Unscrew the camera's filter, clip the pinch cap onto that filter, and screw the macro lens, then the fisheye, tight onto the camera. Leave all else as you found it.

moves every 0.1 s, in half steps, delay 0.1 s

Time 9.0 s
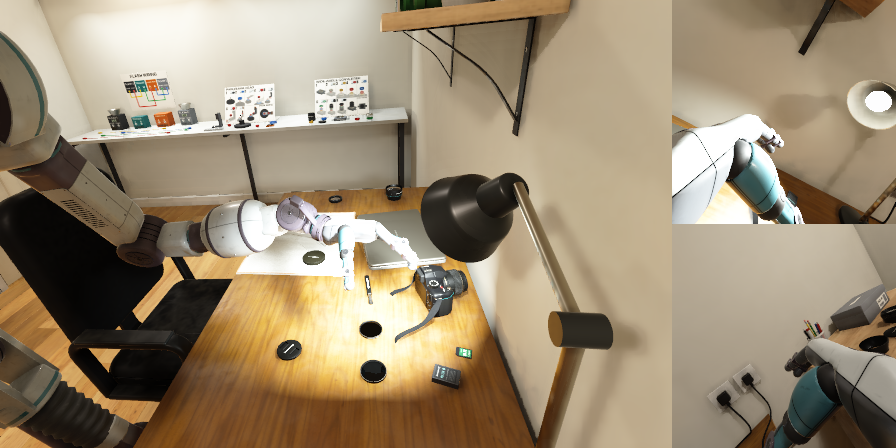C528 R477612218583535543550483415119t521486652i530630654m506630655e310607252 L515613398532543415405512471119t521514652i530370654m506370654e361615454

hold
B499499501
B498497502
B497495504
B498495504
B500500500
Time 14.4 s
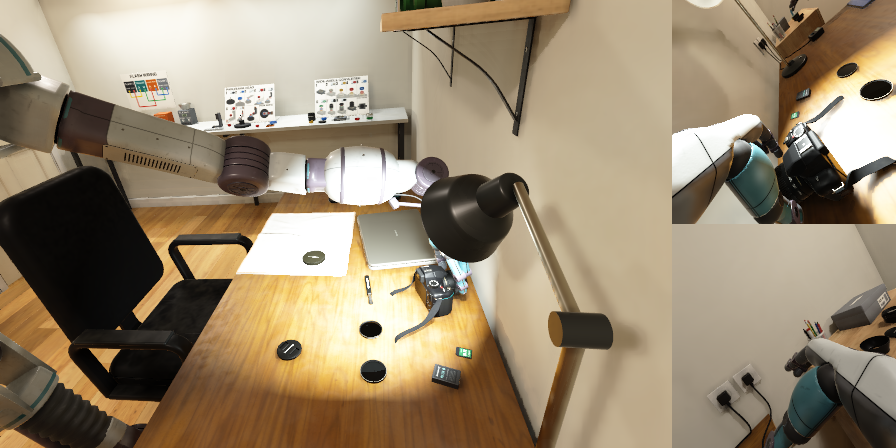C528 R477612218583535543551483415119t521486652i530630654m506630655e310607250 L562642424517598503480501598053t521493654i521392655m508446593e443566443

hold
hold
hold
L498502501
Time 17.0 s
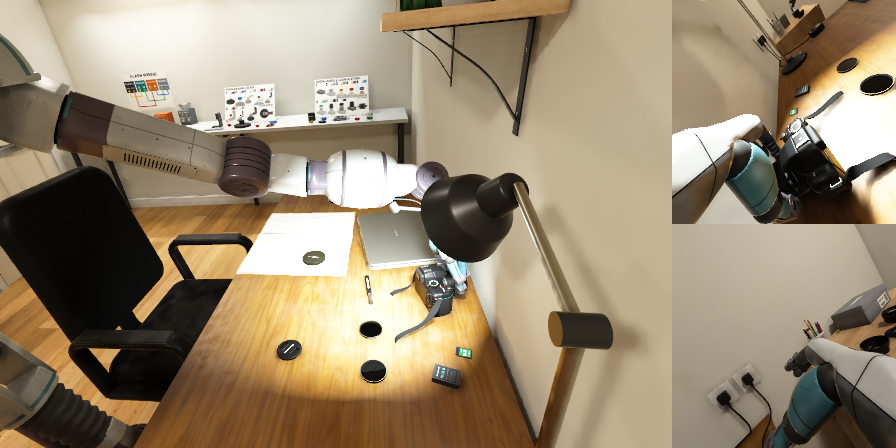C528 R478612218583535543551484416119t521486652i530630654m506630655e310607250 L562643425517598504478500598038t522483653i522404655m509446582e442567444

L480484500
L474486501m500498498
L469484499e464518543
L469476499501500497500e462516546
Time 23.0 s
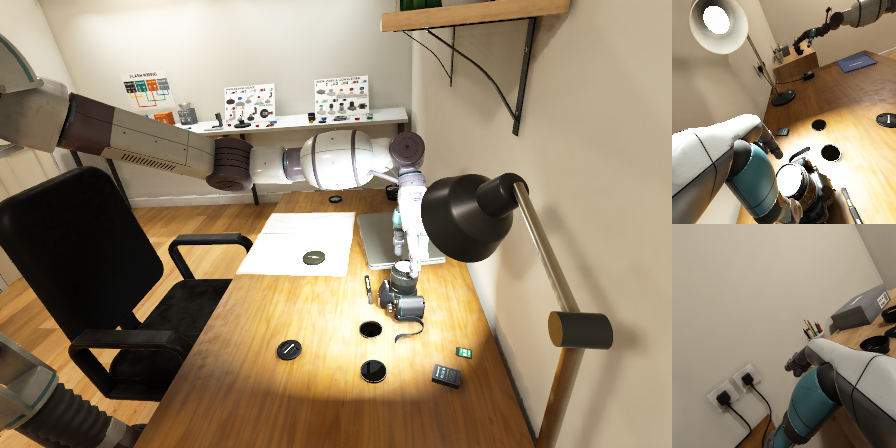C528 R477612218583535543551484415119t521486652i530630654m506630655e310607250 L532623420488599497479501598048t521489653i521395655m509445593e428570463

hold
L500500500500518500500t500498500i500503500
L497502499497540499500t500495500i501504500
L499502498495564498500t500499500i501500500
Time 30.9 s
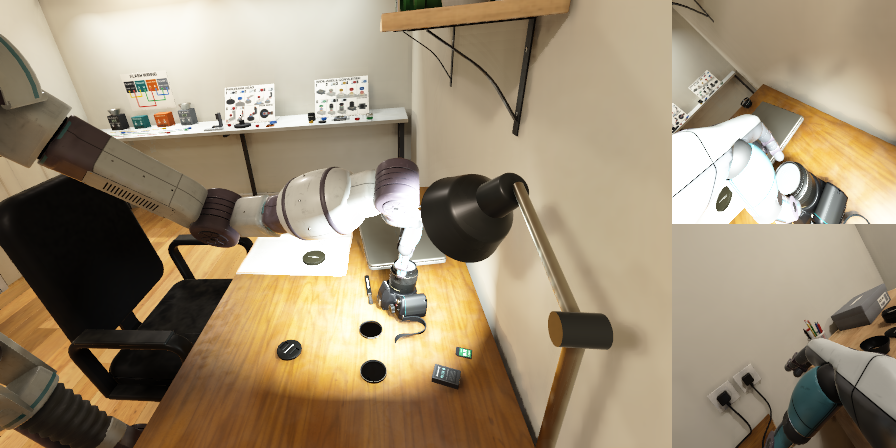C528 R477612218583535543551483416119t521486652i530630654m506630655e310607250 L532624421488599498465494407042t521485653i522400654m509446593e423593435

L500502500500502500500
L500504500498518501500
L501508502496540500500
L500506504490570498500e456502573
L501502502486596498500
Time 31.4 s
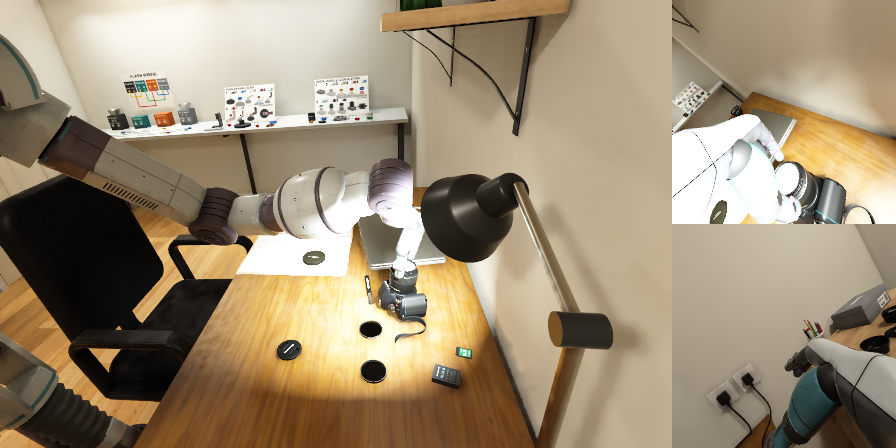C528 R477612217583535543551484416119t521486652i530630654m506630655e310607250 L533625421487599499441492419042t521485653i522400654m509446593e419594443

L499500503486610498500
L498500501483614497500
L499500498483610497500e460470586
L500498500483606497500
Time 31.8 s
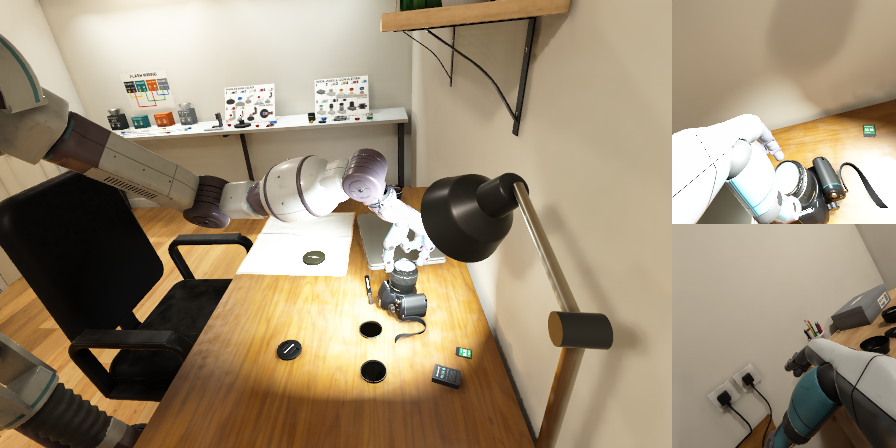C528 R477612218583535543551483416119t521486652i530630654m506630655e310607250 L532625421487599500402487485042t521485653i522400654m509446593e409590461

L500500500483600497500
L501498502481594498500
L500500500484592499500
L502500499484592499500e544438524
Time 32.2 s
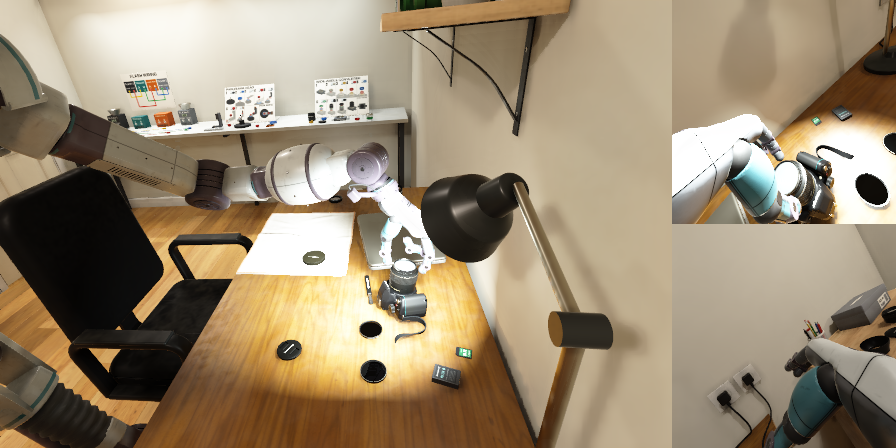C528 R477612218583535543551483416119t521486652i530630654m506630655e310607250 L532625421488599500415490551042t521485653i522400654m509446593e411583469

L502500499485594500500e559428515
L502496505485594500500
L500500500485596500500
L502498499487600500500
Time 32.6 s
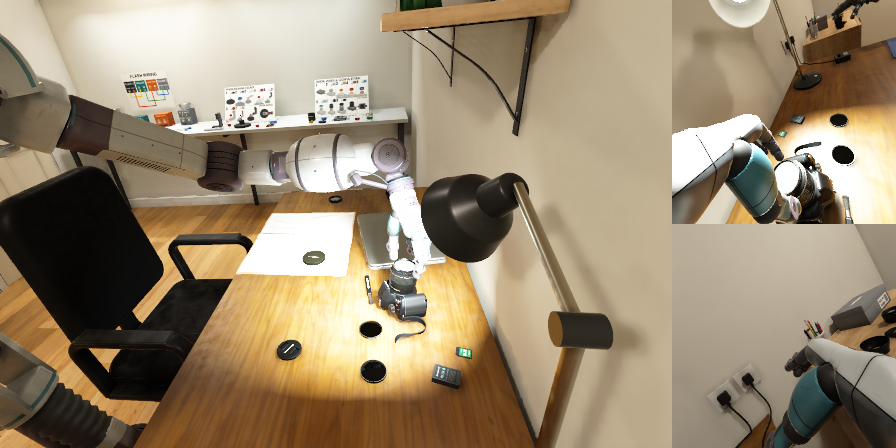C528 R477612218583535543551483415119t521486652i530630654m506630655e310607251 L532626421489599498465498594041t521485653i522400654m509446593e424572467

L503496497487604500500
L503496497487602501500
L501498497490588502500
L500496500494566501500
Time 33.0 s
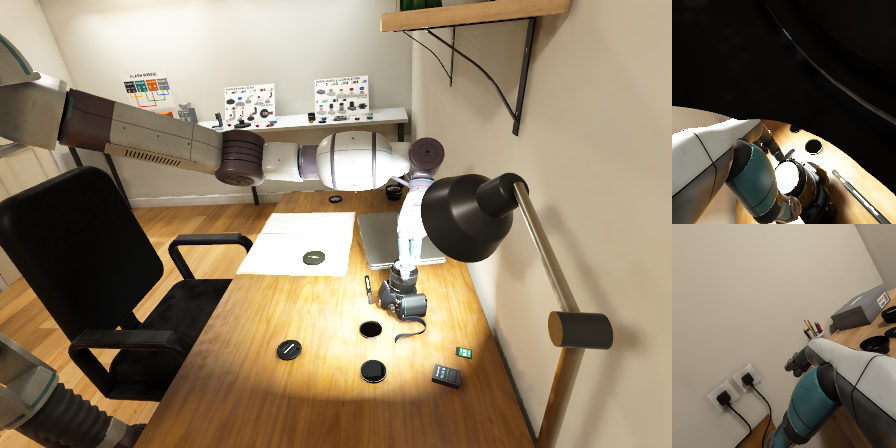C528 R477612218583535543551483415119t521486652i530630654m506630655e310607251 L533625421489599496532507594041t521485653i522400654m509446593e443561450

L498496501498536501500
hold
hold
L500500500
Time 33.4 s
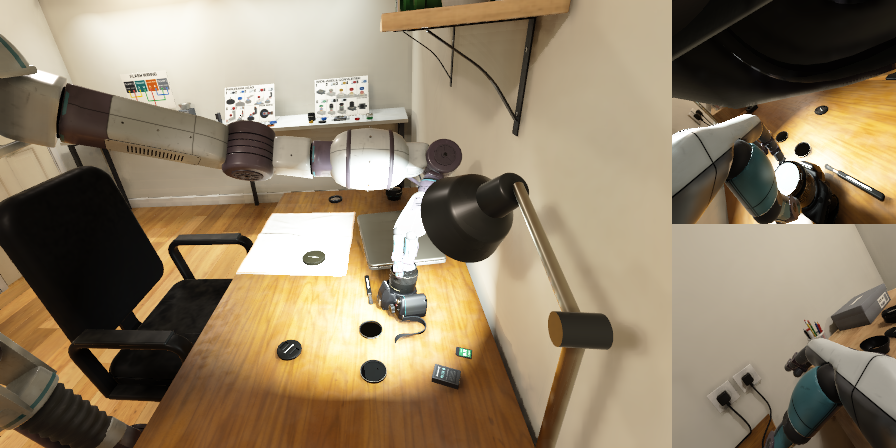C528 R477612218583535543551483415119t521486652i530630654m506630655e310607250 L532625421489599497546508588041t521485653i522400654m509446593e447558445

Lt500497500i500503500
L499500498500498500500t500495500i500505500
L499500498500496500500t500495500i500505500
L497502499500496500500t500496500i500505500
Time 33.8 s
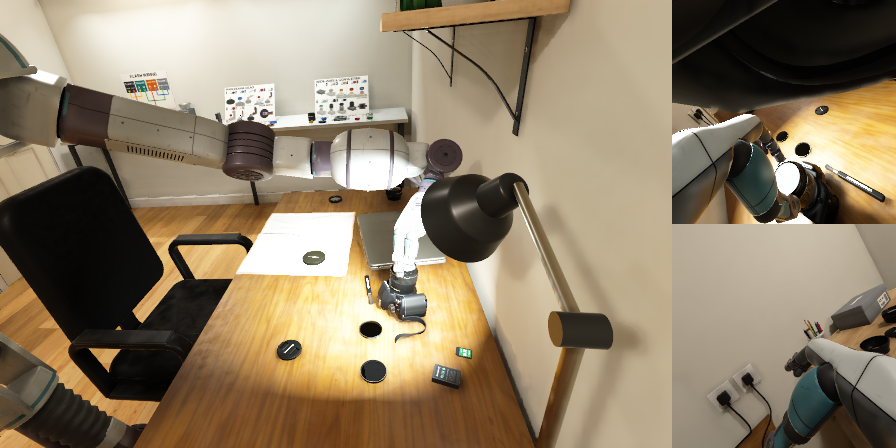C528 R477612217583535543551484415119t521486652i530630654m506630655e310607250 L532625420489599497546508589036t521481653i522404654m509446593e447558445

L499500498500496500500t500496500i500504500
Lt500499500i500501500
L500500500500496500500t501495499i501504499m500500498
Lt501491499i501508499m500501496
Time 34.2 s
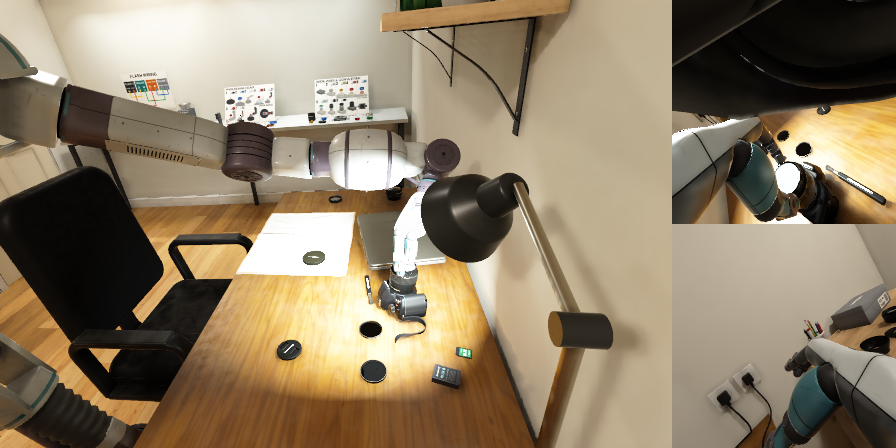C528 R477612218583535543551483416119t521486652i530630654m506630655e310607250 L532625420489599497543508590033t521480653i522407654m509446592e446559446

L500502500501490502500t501490499i501508499
L499502498503472501500t501489499i501510499m500500496e476516533
L499502498507450501500t501488499m500500496
L499502503509426500500m500500496
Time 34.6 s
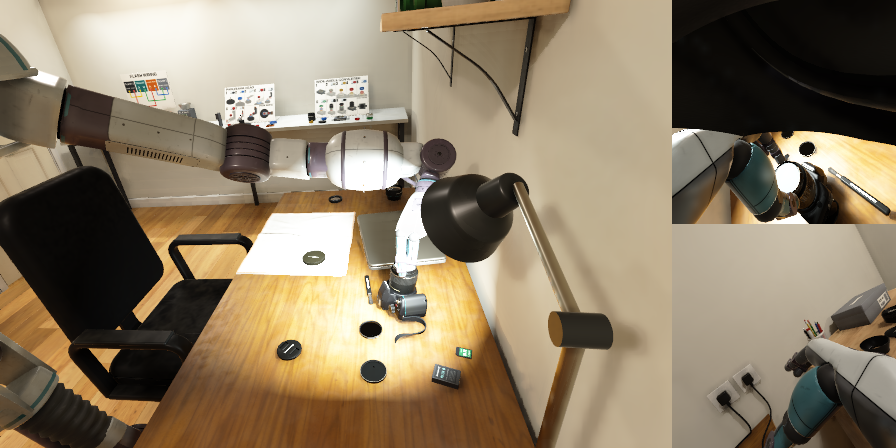C528 R477612217583535543551484416119t521486652i530630654m506630655e310607250 L532625420488599498526505597031t521479653i522409654m509446587e441561452

L498504501509410500500m500500496
L499504503509402500500m500500496
L500502500509400500500e405542576
L499502498509402500500t503489499m500499497e410542558
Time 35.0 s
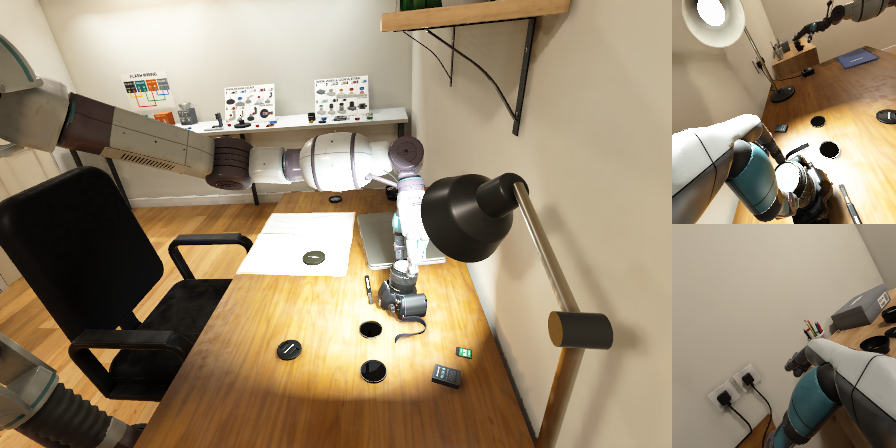C528 R477612218583535543551483416119t521486652i530630654m506630655e310607250 L532625421487599498461497592031t520479653i522409654m509446582e424571467

L499502498511404499500e419566519
L498502501511406499500e430570497
L498502501511408499500m500499498
L501502502513410499500
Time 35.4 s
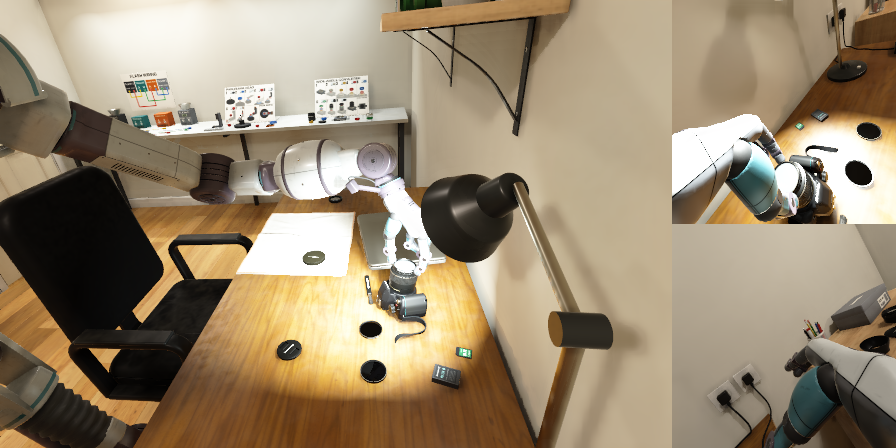C528 R477612218583535543551483416119t521486652i530630654m506630655e310607250 L532625421487599497413490548031t520478653i522408654m509445579e411582469

L500502500513410499500
L500502500513406500500
L500502500514402502500
L499500498514400502500
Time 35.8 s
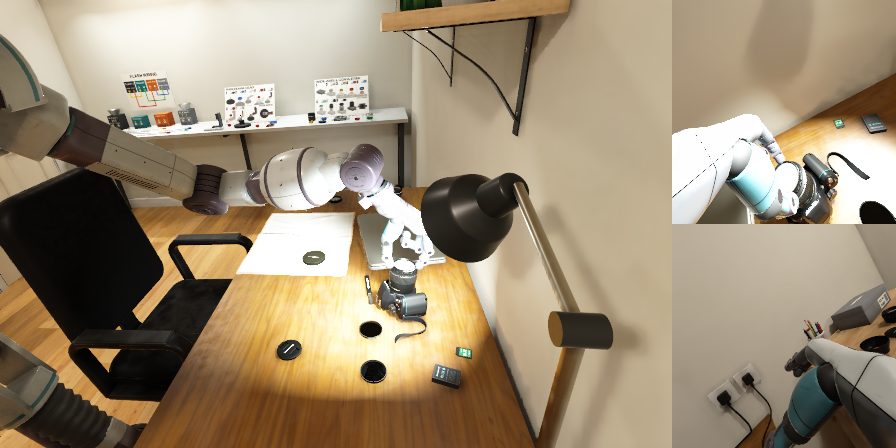C528 R477612218583535543551483416119t521486652i530630654m506630655e310607250 L532625421488599496402487485031t521478653i522408654m509444578e409589463

L499500498514400502500
L499500498517400503500
L499500498517402503500
L501498497515414504500
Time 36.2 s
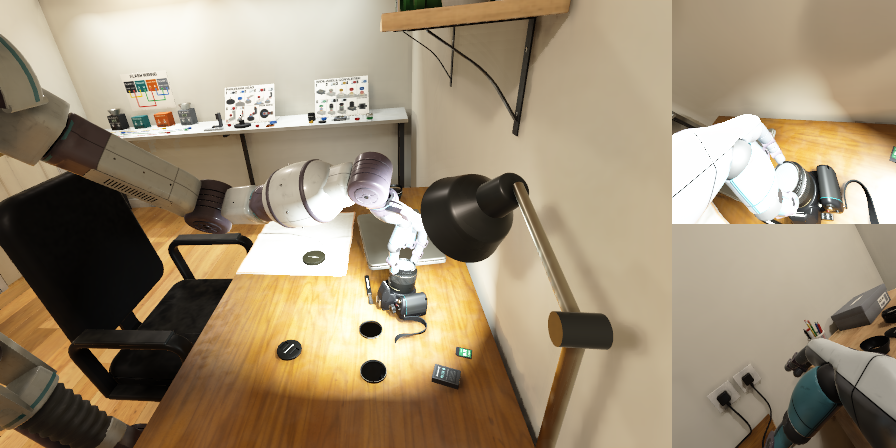C528 R477612218583535543551483415119t521486652i530630654m506630655e310607251 L532625421489599496435490424031t521478653i522408655m509444578e416594447

L501498497513430505500e550494431
L499498498509456505500
L499498498
L500498500503496501500
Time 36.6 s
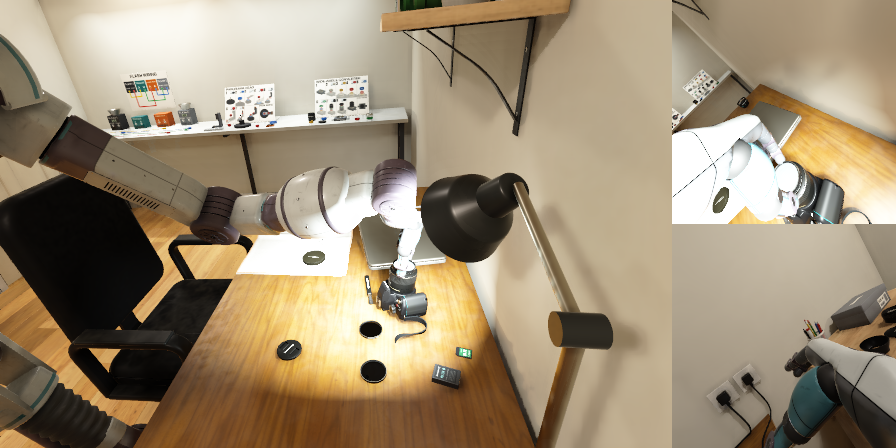C528 R477612218583535543551483415119t521486652i530630654m506630655e310607250 L532625421488599497464493407031t521478653i522408655m509444578e423593438

hold
Lt502491499i501509499
Lt500496500i500504500
Lt499500500i500499500
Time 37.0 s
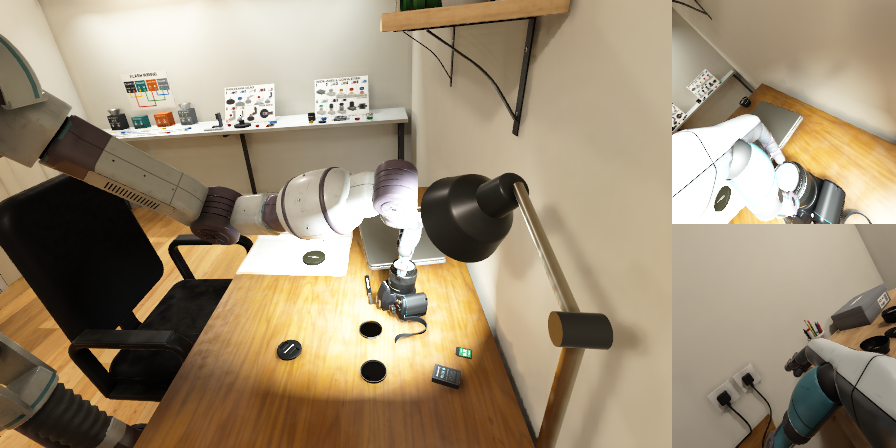C528 R477612218583535543551483416119t521486652i530630654m506630655e310607250 L532625421488599498464493407033t521479654i521407655m509444578e423593437

Lt500501500
hold
Lt500501500i500500499
Lt500503500i500499500
Lt500506500i500494500m500501503
Li500494500m500502508
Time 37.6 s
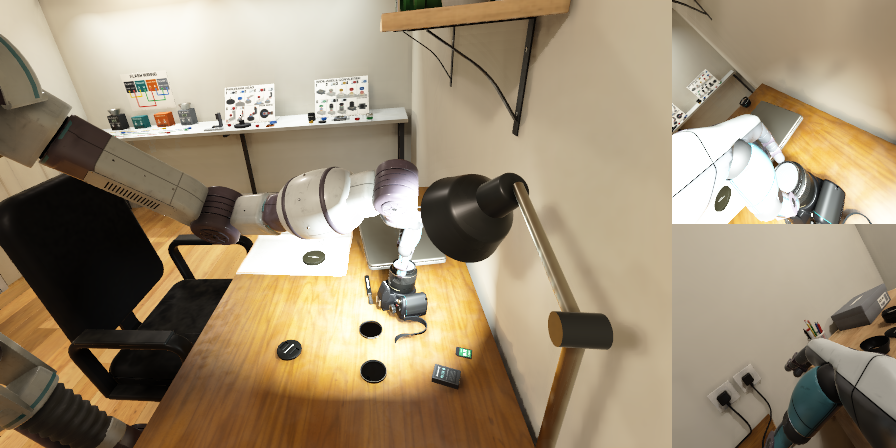C528 R477612218583535543551483416119t521486652i530630654m506630655e310607250 L532625421488599497465493407036t521481654i521404654m509444578e423593437

Lt500503500i500496500m500502509
Li500499500m500501509
Lm500499506
Lt500499500i500501500m500499504
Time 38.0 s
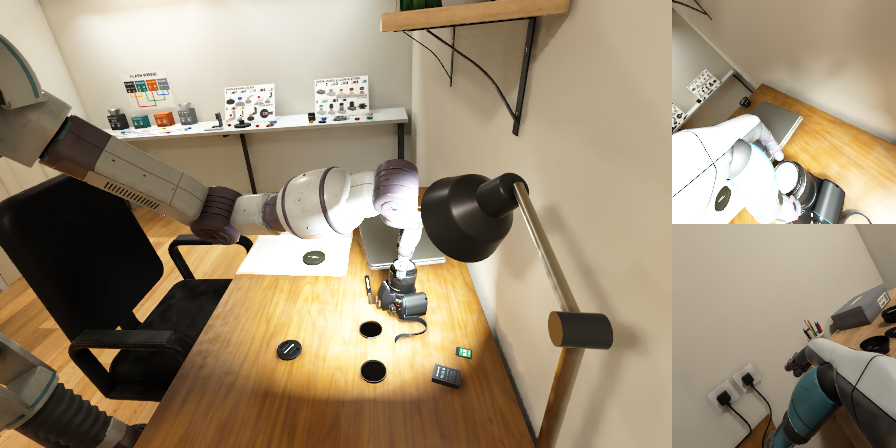C528 R477612218583535543551483416119t521486652i530630654m506630655e310607250 L532625421488599497464493407042t521485654i521399654m509447589e423593437

hold
Lm500500501
L500500500497518499500
L500502500496540500500
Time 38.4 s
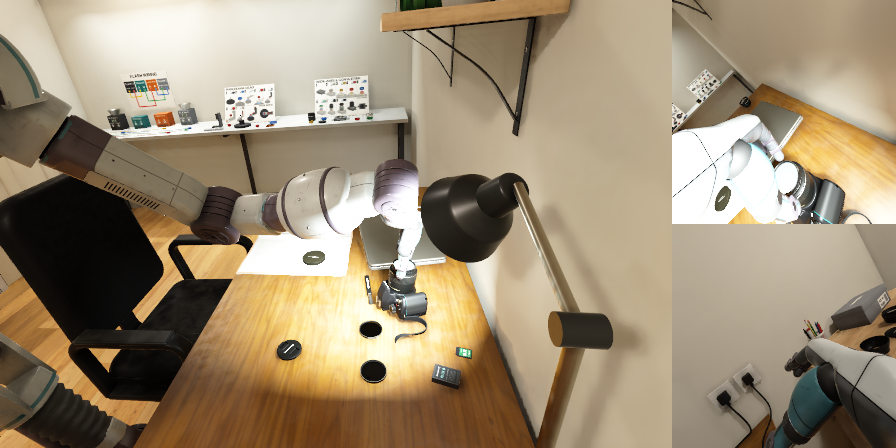C528 R477612217583535543551484415119t521486652i530630654m506630655e310607250 L532625421488599497461493408041t521484654i521400654m509446592e423593438

L501502502492570497500m500500501
L501500502488596497500e444492594
L499498503485610496500
L499498503483614497500
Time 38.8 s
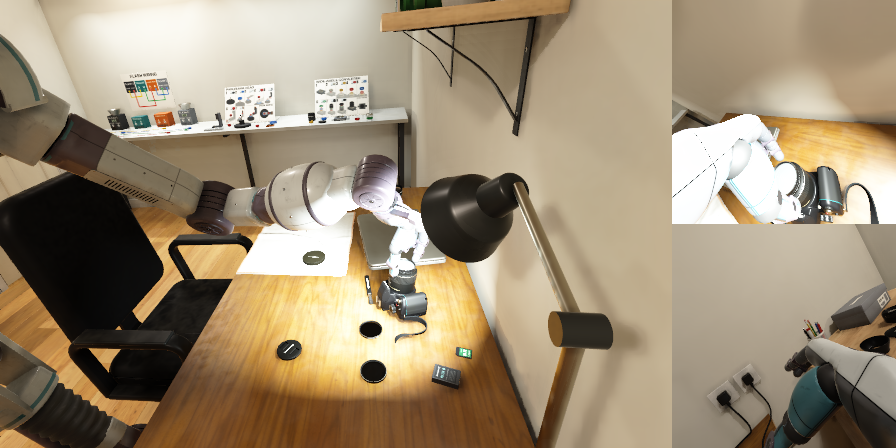C528 R477612218583535543551483416119t521486652i530630654m506630655e310607250 L532625421487599499415489448041t521484654i521400654m509446593e413592454

L500502500483608497500
L502498499483602497500
L502498499483598497500
L501498502483594497500
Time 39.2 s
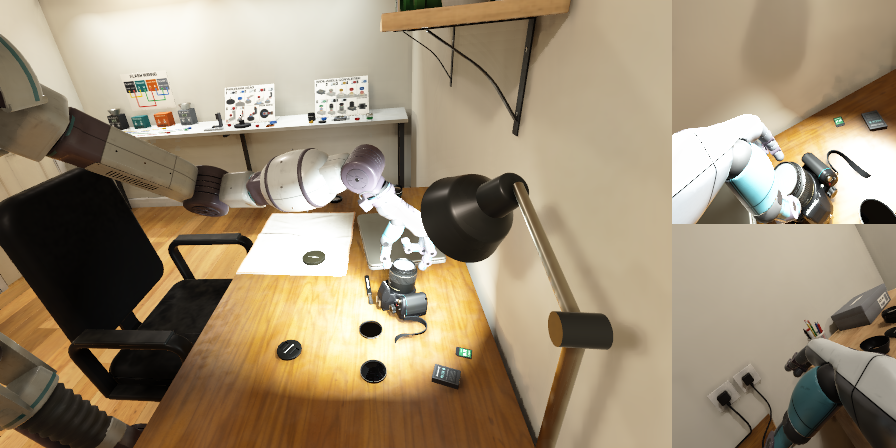C528 R477612218583535543551483416119t521486652i530630654m506630655e310607250 L532625421487599500403488519041t521484654i521400654m509446593e409585467

L500500500483592497500e521458528
L500500500486590498500e537450518
L503496501486590498500e552436514
L502498499484592499500e566442490
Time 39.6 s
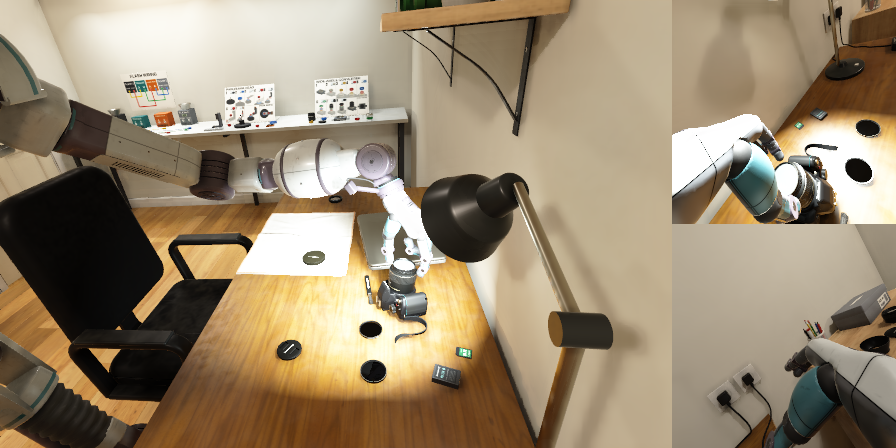C528 R477612218583535543551483415119t521486652i530630654m506630655e310607250 L532625421489599499428493569041t521484654i521400654m509446593e413579471

L501498502485594500500
L502498499487598500500
L502498499487604500500
L502498499488604499500
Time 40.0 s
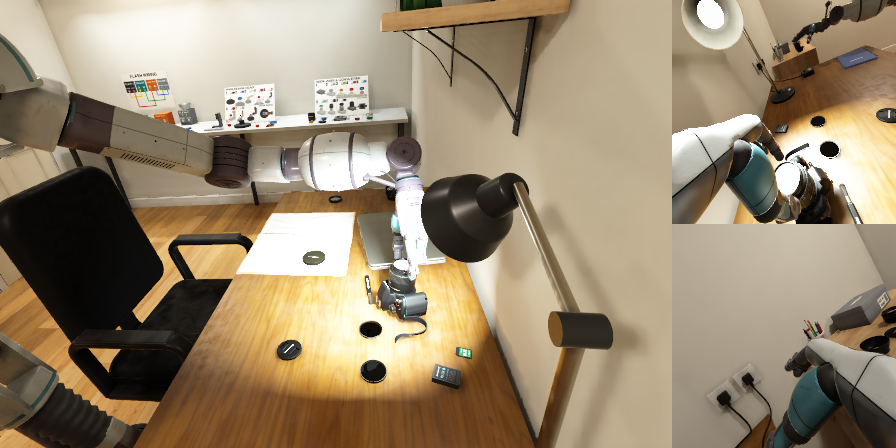C528 R477612218583535543551483415119t521486652i530630654m506630655e310607251 L532626421490599497497503600041t521484654i521400654m509446593e432567461

L501496497489590501500
L499496498494570501500
L500496500498542501500
hold
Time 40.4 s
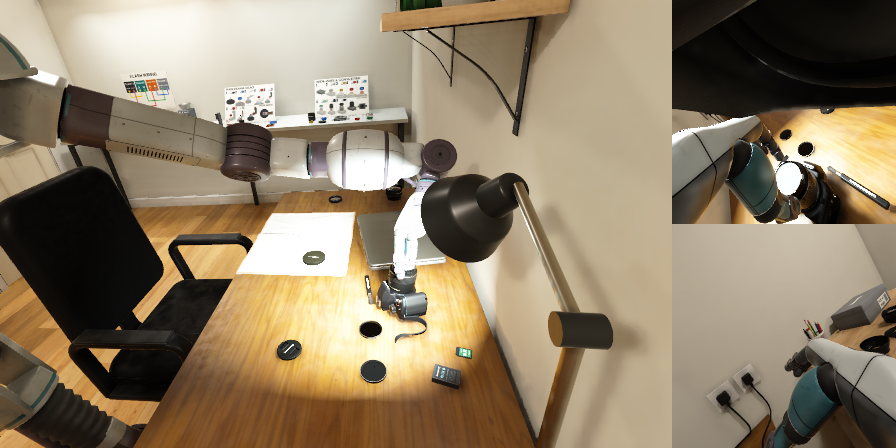C528 R477612217583535543551484415119t521486652i530630654m506630655e310607251 L532625420489599496545509589041t521484654i521400654m509446593e446558446

hold
hold
hold
hold
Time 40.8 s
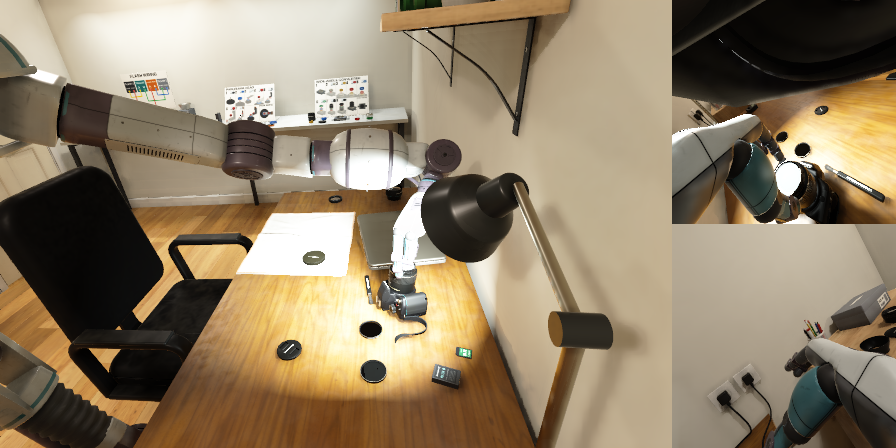C528 R477612218583535543551483415119t521486652i530630654m506630655e310607250 L532625421489599497546508588041t521484654i521400654m509446593e447557445

hold
L500498500
hold
hold
hold
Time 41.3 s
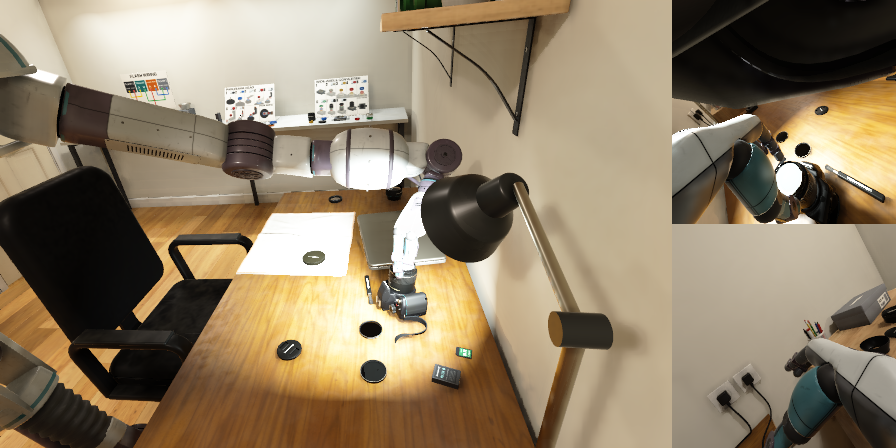C528 R477612218583535543551483416119t521486652i530630654m506630655e310607250 L532625420489599497546508588041t521484654i521400654m509446593e447557445

L498500501500498500500t500499500i500502500
L496500502t500495500i500505500
L496500502498496501500t500496500i500505500
L498500501498496501500t500496499i500505500
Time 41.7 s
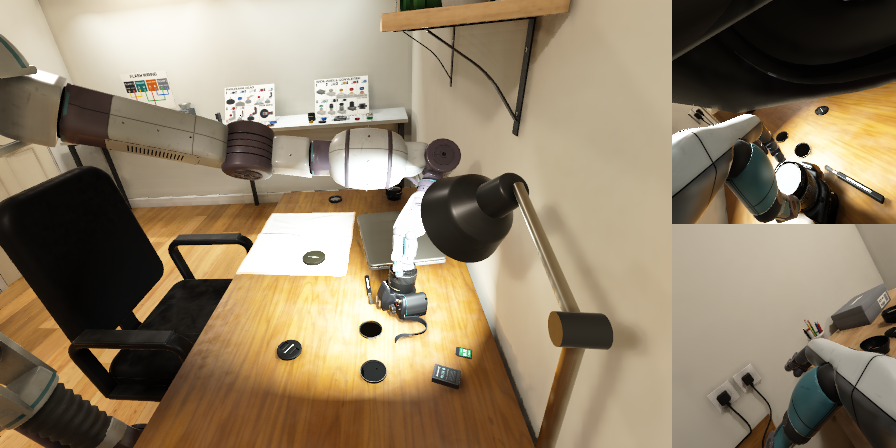C528 R477612218583535543551483416119t521486652i530630654m506630655e310607250 L532625421489599496545508589036t521482654i521404655m509446593e446558446

L500502500500496500500t500501499i500505500
L501502497500496500500t500499500i500501500
L499500498500496500500t501495500i501503500m500500498
L500500500500494500500t501490499i501506499m500501496
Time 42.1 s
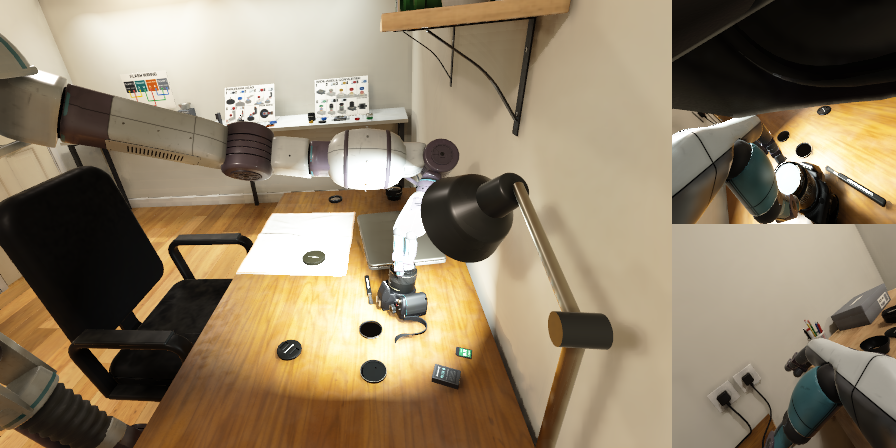C528 R477612218583535543551483416119t521486652i530630654m506630655e310607250 L532625420489599496542509590034t521481653i522407655m509446593e445558447

L500502500503478501500t501489499i501508499
L500502500505458502500t501488499i501510499m500500496e459526550
L498502501507434501500m500500496
L498502501509414500500m500500496
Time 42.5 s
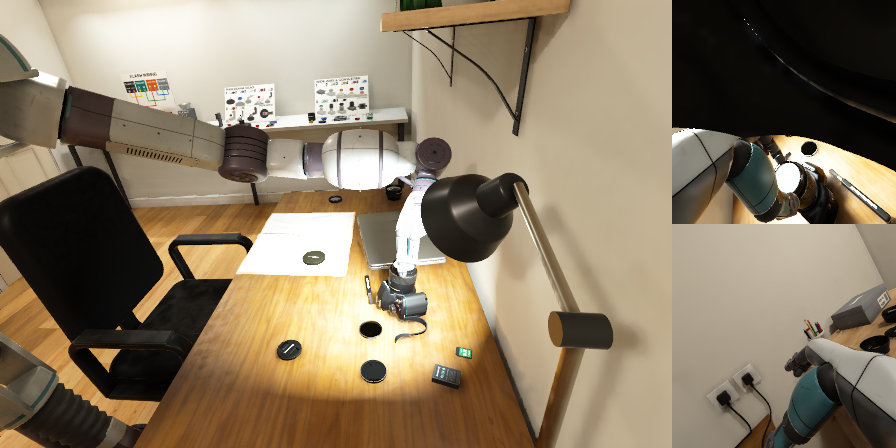C528 R477612217583535543551484416119t521486652i530630654m506630655e310607250 L532625420488599497517505598031t521479653i522409655m509446587e438563455

L499502503510402502500m500500496
L498502501510400502500m500500496e404540579
L499502498509402500500
L498502496509404500500m500500497e416558532
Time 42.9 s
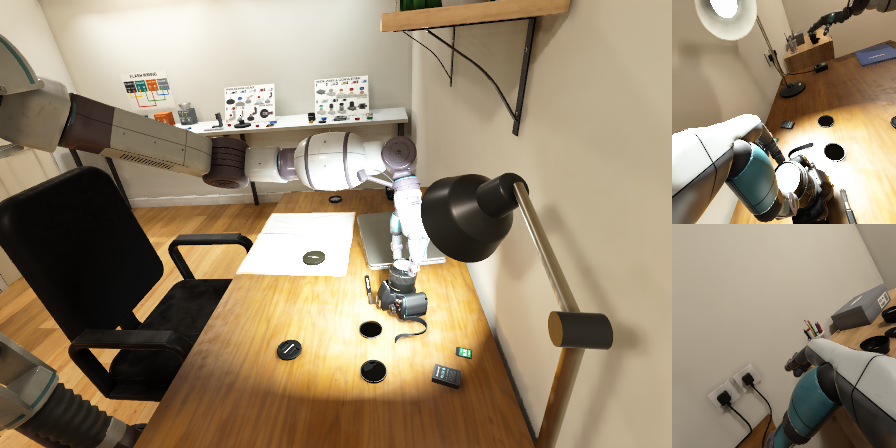C528 R477612218583535543551483416119t521486652i530630654m506630655e310607250 L532625421487599498458497591031t520479653i522409655m509446583e425570467

L499502498509406500500e423590485
L497502499511404499500m500499498e436586470
L500502500513404500500
L500502500513404500500i501510498m500498498
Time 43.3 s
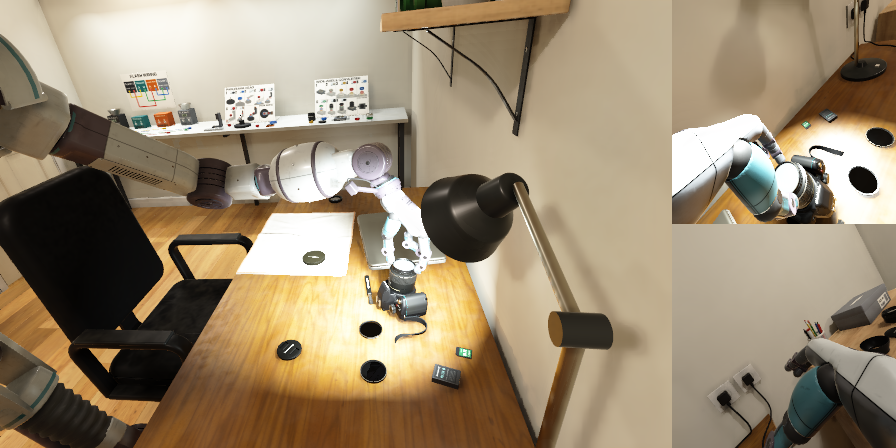C528 R477612218583535543551483416119t521486652i530630654m506630655e310607250 L532625421488599496407490537031t520479653i522408655m509445580e408585467

L500502500513404500500
L500500500514402502500
L499500498514402502500
L499500498514400502500
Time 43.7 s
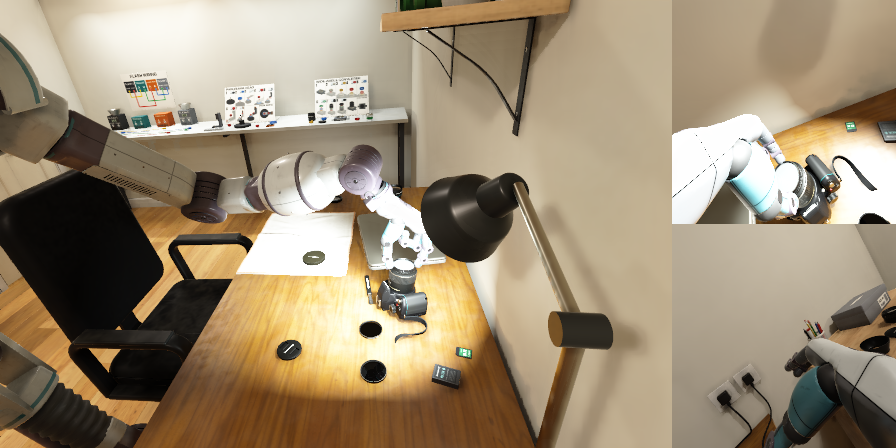C528 R477612218583535543551483415119t521486652i530630654m506630655e310607250 L532625421488599495406487469032t520478653i522408654m509444578e409592458

L499500498515400504500
L499498498516400506500
L501498497515412504500
L501498497513428505500
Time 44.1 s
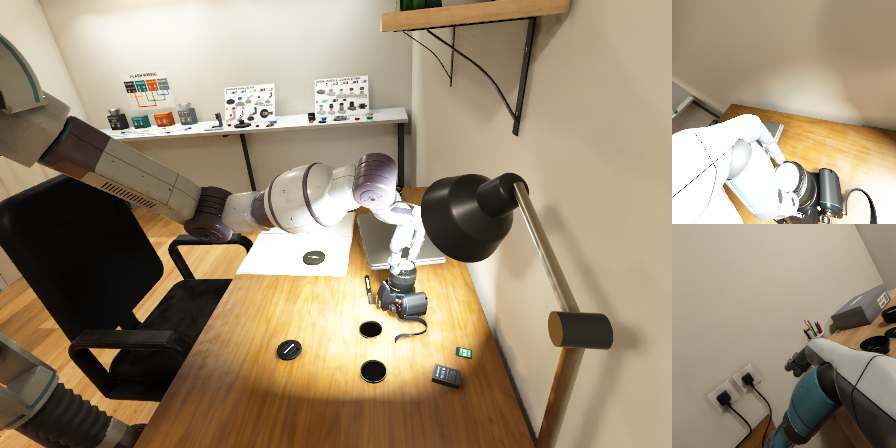C528 R477612218583535543551483415119t521486652i530630654m506630655e310607251 L532625422489599495446490416032t521478653i522408654m509444578e418596441

L499498498511454504500
hold
hold
hold
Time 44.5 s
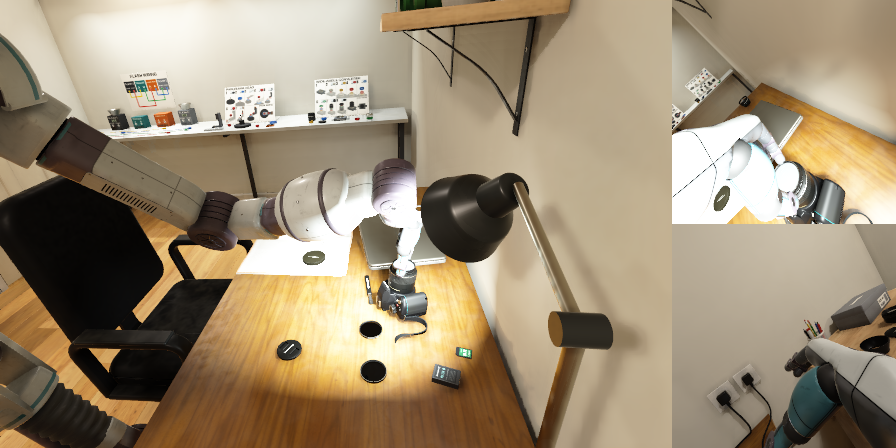C528 R477612218583535543551483415119t521486652i530630654m506630655e310607250 L532625421489599497464493407032t521478653i522408654m509444578e422595435

hold
Lt501493499i501507499
L499498498500498500500t500498500i500502500
L500498500t500501500i500499500
hold
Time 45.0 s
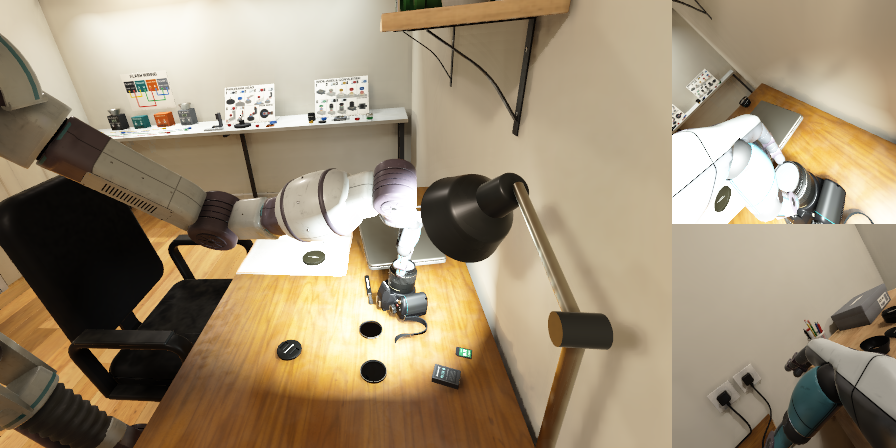C528 R477612218583535543551483416119t521486652i530630654m506630655e310607250 L532625421488599497465493407033t521479653i522407655m509444578e422595434

Lt500501500
Lt500501500i500499500
Lt500504500i500497500
Lt500505500i500494500m500501505
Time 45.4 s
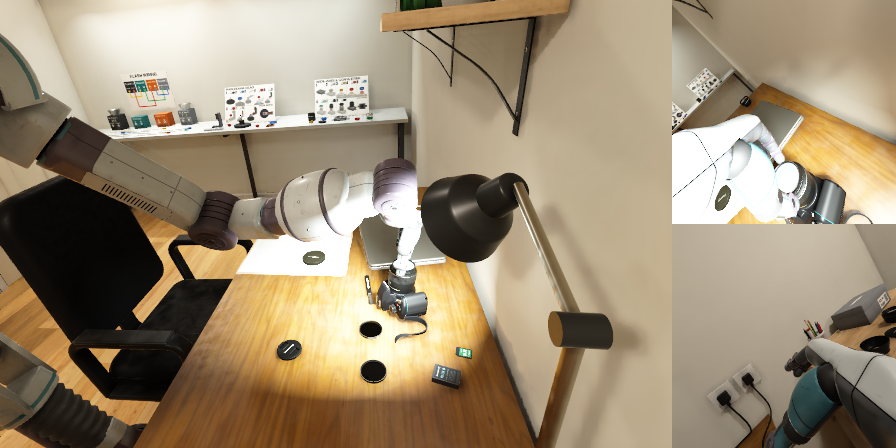C528 R477612218583535543551483416119t521486652i530630654m506630655e310607250 L532625421488599497465493407035t521480653i521405655m509444578e422595435

Lm500502509
Lm500502509
Lm500500507
Lm500499506
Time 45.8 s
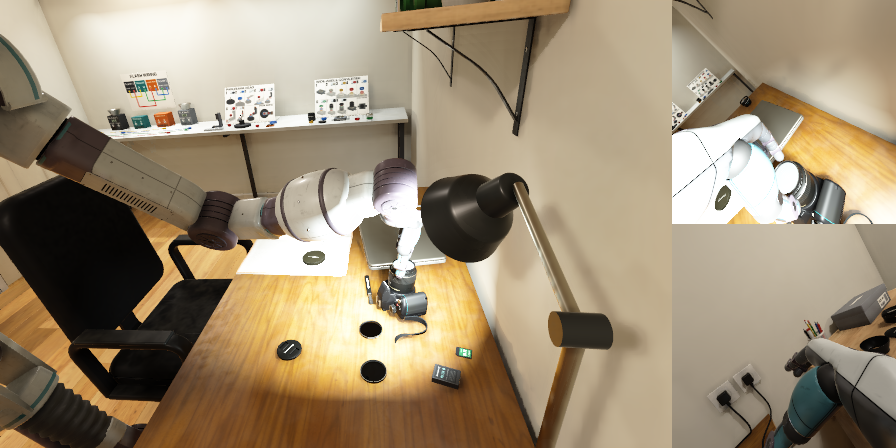C528 R477612218583535543551483416119t521486652i530630654m506630655e310607250 L532625421488599497465493407041t521484653i521400655m509446588e422595434

hold
hold
hold
hold
L500500500500508500500
